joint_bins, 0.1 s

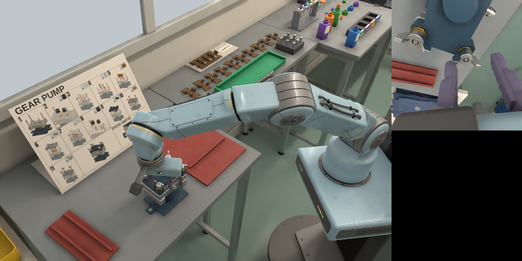R joints -25 51 -35 69 6 81 69, 683 90 144, 0 1 -100, -98 21 0, 38. Torso joints 532. Base. Camera 641 688 884, -9 -73 -68, -99 12 0

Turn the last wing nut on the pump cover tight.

127 124 127 137 129 123 127 135 128 128 128 128
